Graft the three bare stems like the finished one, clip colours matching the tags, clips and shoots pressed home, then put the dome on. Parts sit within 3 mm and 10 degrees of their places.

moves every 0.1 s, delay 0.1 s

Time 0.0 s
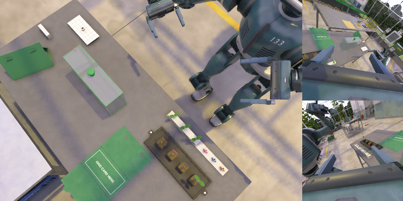C573 R518703391538517409408514464110e544746467 L568664319407535512502471596110e646691259

hold
B500499504
B500495516
B500489531
B501485545
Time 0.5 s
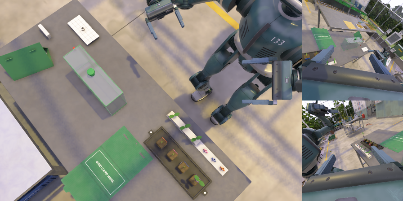C573 R517703388541517410409514461110e543746466 L569664318407535509499471596110e649691260

B502481557
B502479565
B502478568
B502477569
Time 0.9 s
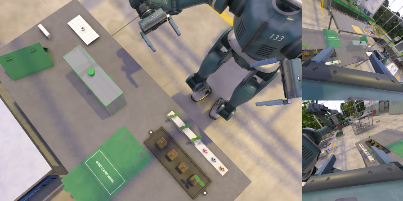C573 R515703375557517419418514445110e527746457 L578664315407535492481471594110e665691272

B501478566
B501481558
B501485548
B501489535
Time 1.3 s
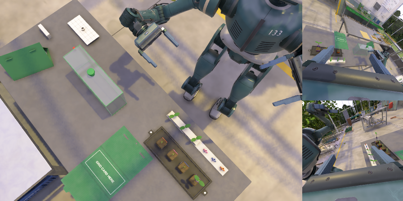C573 R514703361571517432430514430110e510746442 L588664314410535474464471588110e683691289

B500493520
hold
hold
hold
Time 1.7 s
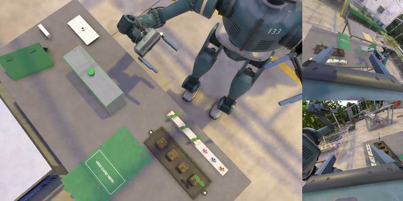C573 R515703357575517436433514427110e505746437 L591664314411535470459471586110e688691296

hold
hold
hold
R500503500e500503500 L500504500e500503500
R500511500e500511500 L500511500e500511500
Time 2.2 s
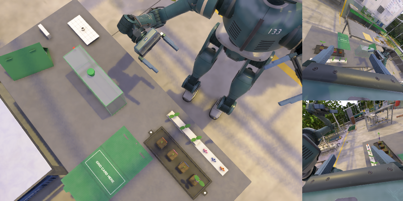C573 R515703357574517435433514427110e505746437 L591664314411535470459471586110e688691296

R500518500e500518500 L500518500e500518500
R500524500e501522501 L500524500e502523501
R500526500e502523501 L500526500e503524501
R500523500e501522500 L500523500e501522501
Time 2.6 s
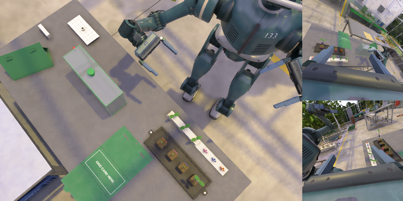C573 R515712357574517435433514427110e505753437 L591673314411535470459471586110e689698296

R500521500e500521500 L500521500e500521500
R500520500e500520500 L500520500e500520500
R500519500e499519500 L500518500e499519500
R500513500e496517498 L500513500e496516498
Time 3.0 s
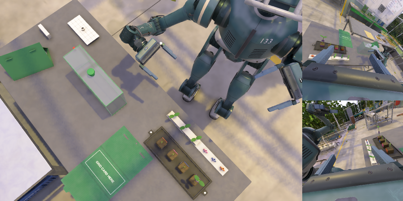C573 R515722357574517435433514427110e506763437 L591683314411535470459471586110e689708296

R500505500
hold
hold
hold
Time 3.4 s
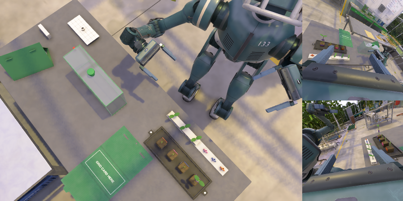C573 R515724357574517435433514427110e505767437 L591685314411535470459471587110e688712296

hold
R499505499502503503460 L500510492500499498460
R498509498505506505460 L499521483500498496460
R497513498507509508460 L499532475500497494460
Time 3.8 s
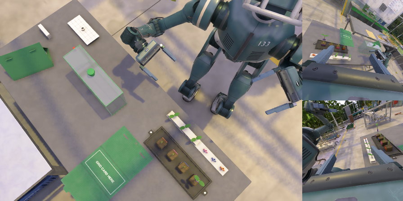C573 R514726357572521434431513429103e505767438 L591688312412537469458472586106e689713296

R496516498509511510460 L498540468499497492460
R495517497510511510460 L498542466499496492460
R495517497509511511460 L499543465499496492460
R495517498509511511460 L499543465499496492468
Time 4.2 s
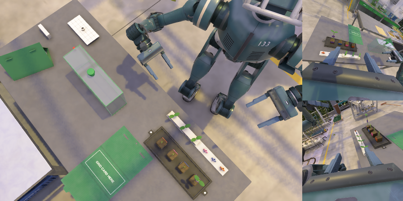C573 R513732355556539427419511443067e503764444 L590705298419546464450478584070e695719300

R495517499510512510460 L499543465500496492500
R495517499509512510466 L499543465500496491500
R496516499508510510500 L499543465499496491500
R496512499507508508500 L499543465499496492500
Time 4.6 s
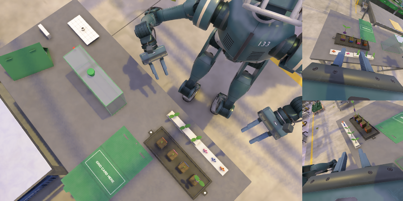C573 R511740355535557426409504460031e502759449 L589725283427556460444485581042e698725302

R497508500505506505500 L500543466499495492500
R499504500503503503500 L499543467500495492500
L498543468500496492500
L496544470499497492500
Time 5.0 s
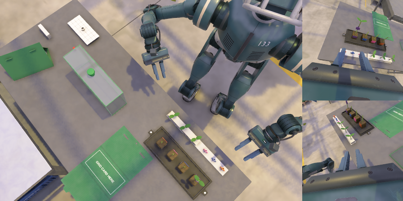C573 R510743355525564428406500467019e500756451 L589744268438564455437493577042e695730302

R500500500 L494545474499497494500
L491545480500498496500
L490541486500499498500
L492529491499499499500
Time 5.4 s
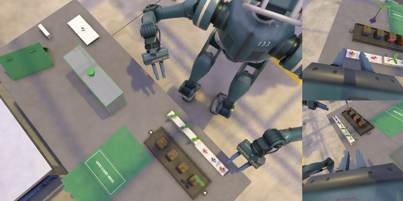C573 R510743355526564428406500466019e500756451 L586764257445569453434499575042e689737301

L496516495499499499500
L498507498
L498505499
L499503499
